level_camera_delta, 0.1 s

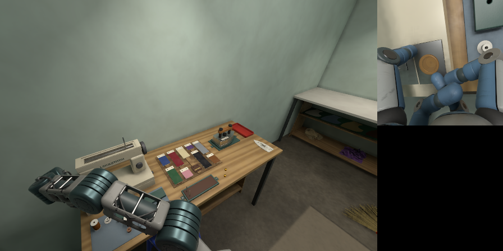R -484 729 441, 10 96 26, -37 28 -89, 40, tips 0 -68 158, 21 0 125, 0 -9 141, 23 0 98. Base. Camera 804, 0 54 84, 100 0 0

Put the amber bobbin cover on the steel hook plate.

R500500500500500500523t500475497i499500500m500500498r500500500 B500500500
